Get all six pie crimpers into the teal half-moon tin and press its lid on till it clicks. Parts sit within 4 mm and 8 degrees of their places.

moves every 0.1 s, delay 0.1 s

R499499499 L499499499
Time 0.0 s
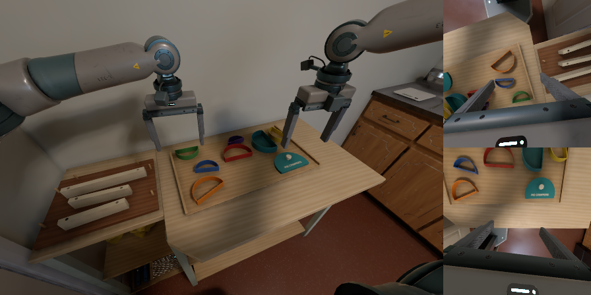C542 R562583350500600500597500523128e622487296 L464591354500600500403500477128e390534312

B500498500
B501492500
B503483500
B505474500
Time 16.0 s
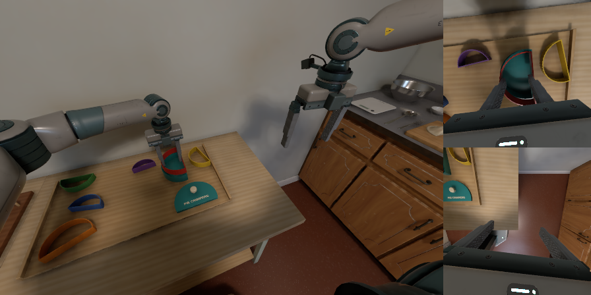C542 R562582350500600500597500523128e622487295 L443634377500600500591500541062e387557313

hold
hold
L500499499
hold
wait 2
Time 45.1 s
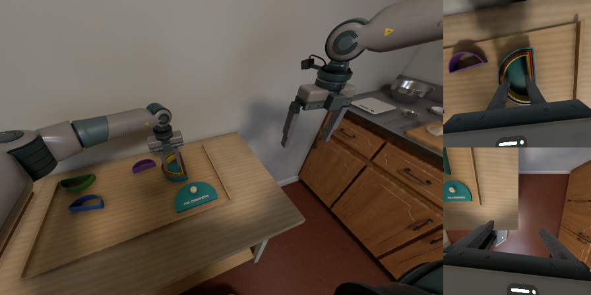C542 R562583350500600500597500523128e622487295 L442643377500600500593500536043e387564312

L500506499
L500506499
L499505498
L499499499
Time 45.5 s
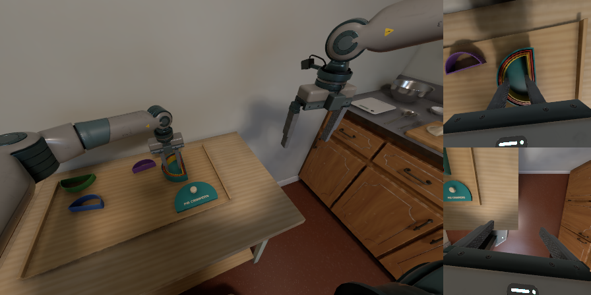C542 R562583350500600500597500523128e622487296 L442645377500600500593500536043e388565313

hold
hold
hold
L499499498
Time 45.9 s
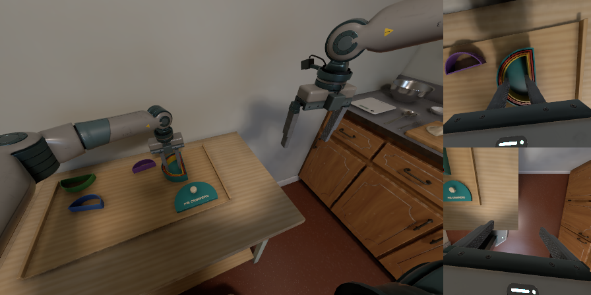C542 R562583350500600500597500523128e622487296 L442645377500600500593500536043e388565312

hold
L499499498500500500490
L499499498500501500490
hold
hold
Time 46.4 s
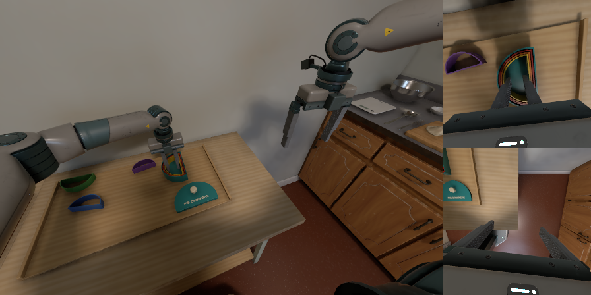C542 R562583350500600500597500523128e622487296 L442645377500600499593500536033e387565312

L500498499
L500495499
L500490499500500500497
L498480499
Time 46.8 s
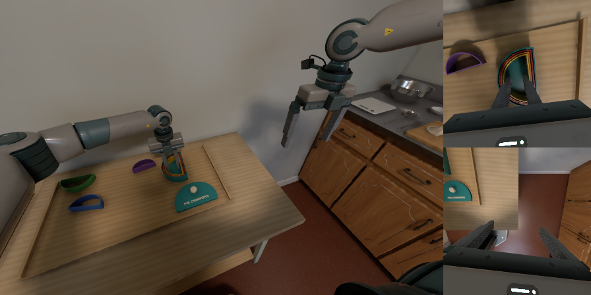C542 R562583350500600500597500523128e622487295 L442644377500600499594500535032e388565312

L494470498500502500490
L481468495501508500500
L467473491500516500500
L449483487500524500500
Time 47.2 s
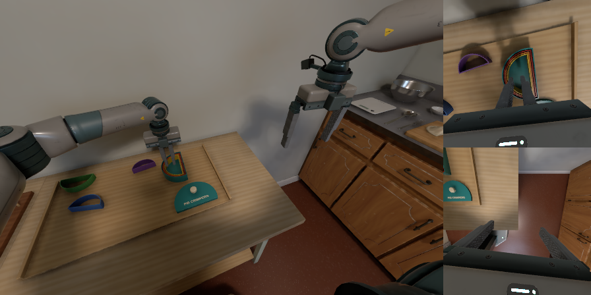C542 R562583350500600500597500523128e622487295 L439635376500600500595500531020e385560312

L436491485500530499500
L427497483500534499500
L424499481500536500500
L424499481500537500500
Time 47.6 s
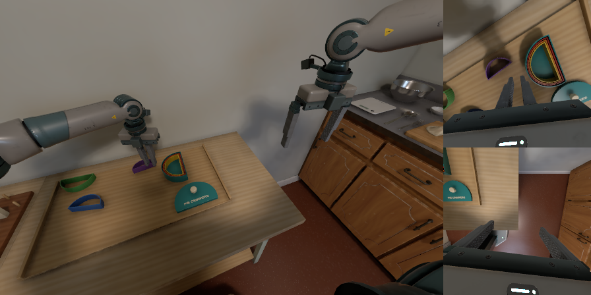C542 R562583350500600500597500523128e622487296 L415632371500600500600500492020e368558299

L424499481500537500500
L424499481500537500500
L424499481500536500500
L424499482500536501500e473497466
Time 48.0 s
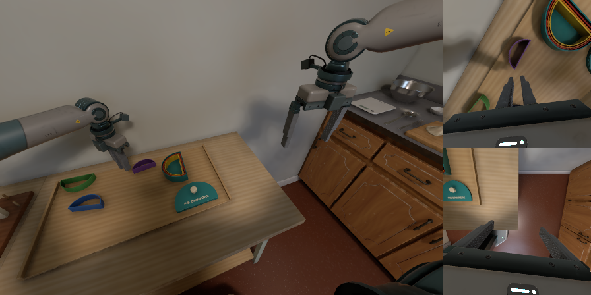C542 R562583350500600500597500523128e622487296 L393632366501600500590499456020e358558290

L424499482500536501500
L424500482500537501500
L425502481500537500500
L430503482500535500500
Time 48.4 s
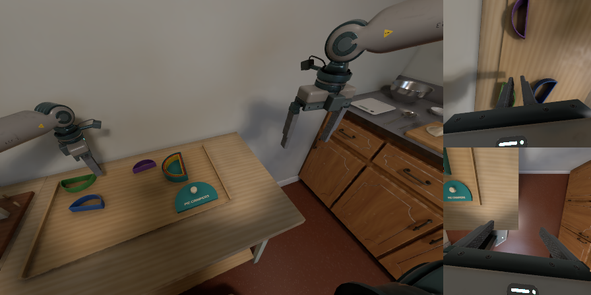C542 R562583350500600500597500523128e622488296 L364633359500600500560500420020e348558275

L437504484500531500500
L454503489500523501500
L471502493500514501500
L487500496500507501500
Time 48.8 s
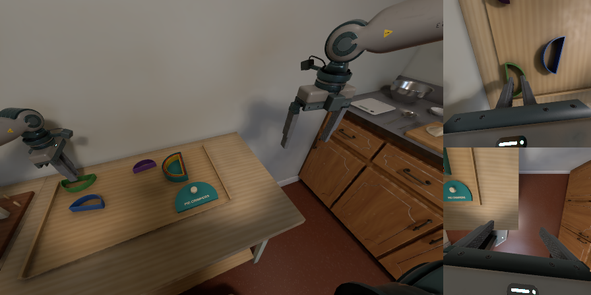C542 R562583350500600500597500523128e623488296 L347635355501600500534500406020e345559270

hold
hold
hold
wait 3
L502499500
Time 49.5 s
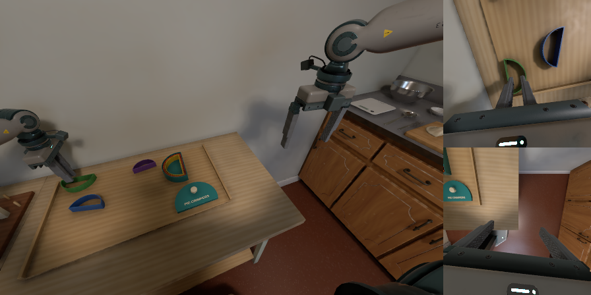C542 R562583350500600500597500523128e622488296 L346635355500600500532500405020e345559270

hold
L502499500
hold
hold
hold
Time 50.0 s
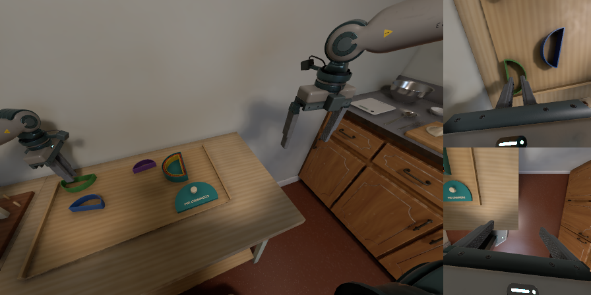C542 R562583350500600500597500523128e622488296 L346635355500600500532500405020e345559270

L501505499
L501513499
L501522499
L500527499
L500525499
